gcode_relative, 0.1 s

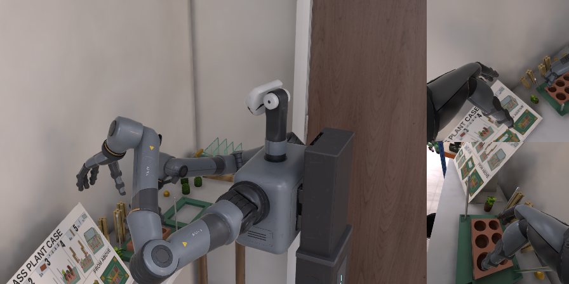R 470 98 78, -20 11 -97, 51 86 -1, 96, tips 17 -13 122, 29 106 124, 6 100 125, -13 41 66. L 449 300 332, 0 0 -100, -100 0 0, 96, tips 17 13 122, 29 -106 123, 6 -107 125, -18 -107 121. Camera -452 1290 1015, 44 -81 -39, -88 -47 -3

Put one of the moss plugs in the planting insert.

G4 P0
